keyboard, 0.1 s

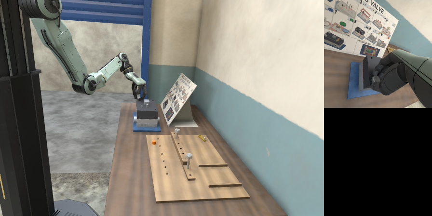R -125 404 1371, 0 100 0, 91 0 -42, 17, tips 19 36 149, 32 72 150, 8 73 149, -13 51 67. Base. Camera 1343, 2 32 95, 100 -7 0

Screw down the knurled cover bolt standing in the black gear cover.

> a1 q8 thumb 0 -1 0
